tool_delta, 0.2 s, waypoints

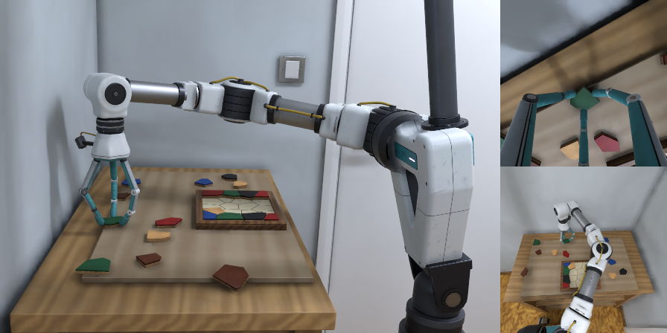R -295 449 1202, 0 100 0, 79 0 61, 39, tips 0 -25 199, 23 13 199, -22 13 199. Base. Camera 476, 1 25 97, 100 -4 0

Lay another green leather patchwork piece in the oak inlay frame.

R500500484500500500485t500504499i495497499m505497499 B500500500
